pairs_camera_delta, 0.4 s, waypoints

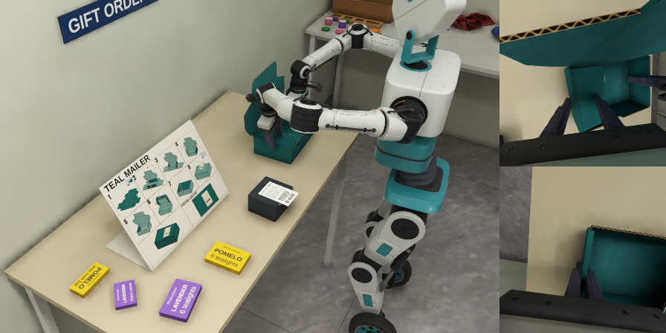R 190 -180 2038, -3 77 63, -46 55 -70, 9. L 98 -103 1843, 15 57 81, 44 -77 46, 57. Base. Camera 1135, 0 -79 -62

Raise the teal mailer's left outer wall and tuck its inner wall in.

R: position x=-1 y=+2 z=-1 rotation rx=-0.5 ry=+0.1 rz=-0.3 grip=-3 | L: position x=-1 y=+23 z=+16 rotation rx=-14.5 ry=-4.9 rz=+6.1 grip=-8 | base forward=+0 left=+0 turn_left=+0.0
